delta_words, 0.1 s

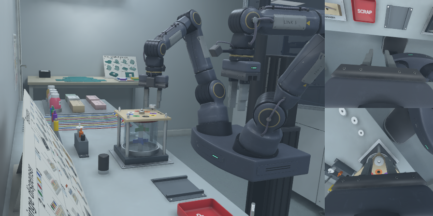R -27 239 1273, 0 100 0, 96 0 -28, 37. L 212 152 865, 0 100 0, -39 0 92, 34. Base. Camera 432, 1 19 98, 100 -5 0

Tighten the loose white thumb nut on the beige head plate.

R right 1 down 2 near 1 ccw 21 L right 0 tipaway 0 B500500500
